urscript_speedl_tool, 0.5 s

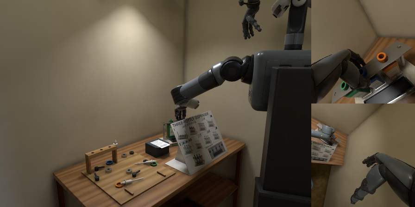R 540 -108 1251, 36 92 -18, -11 23 97, 96, tips 17 -13 122, 29 106 123, 6 107 125, -18 107 121. L 188 487 1550, -1 100 0, 35 1 -94, 43, tips 17 -18 124, 26 -78 125, 6 -77 125, -14 -43 56. Base. Camera 653, 0 23 97, 100 1 0

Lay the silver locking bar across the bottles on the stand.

speedl(in_tool([0.000, 0.000, 0.000, 0.00, 0.00, 0.00]), a=5) # right
rq_move(0) # right
set_thumb([0.000, 0.000, 0.000]) # right
set_index([0.000, 0.000, 0.000]) # right
set_middle([0.000, 0.000, 0.000]) # right
set_ring([0.000, 0.000, 0.000]) # right
speedl(in_tool([0.001, -0.001, 0.022, 0.00, 0.00, 0.00]), a=5) # left
rq_move(179) # left
set_thumb([0.000, 0.000, 0.000]) # left
set_index([0.000, 0.000, 0.000]) # left
set_middle([0.000, 0.000, 0.000]) # left
set_ring([0.000, 0.000, 0.000]) # left
set_base([0.000, 0.000, 0.000])
